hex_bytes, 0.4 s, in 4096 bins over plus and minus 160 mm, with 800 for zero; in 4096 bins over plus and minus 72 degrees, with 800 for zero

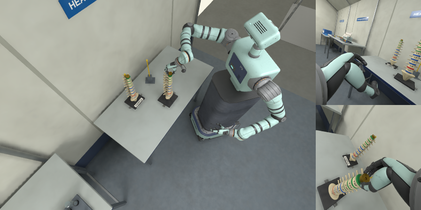R 58 956 765, 0 100 0, -97 0 23, 23, tips 11 21 104, 20 56 105, 5 56 105. L 381 1183 430, -56 39 73, 83 20 53, 34, tips 13 -7 93, 13 -72 93, 5 -37 62. Base. Camera 2056, -3 89 46, 100 4 0

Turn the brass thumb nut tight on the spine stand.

8017ED8098108043D0AF080A7EB8007F98188018018188027FB7FE7FB800800800928800800800800800800800800800800800800
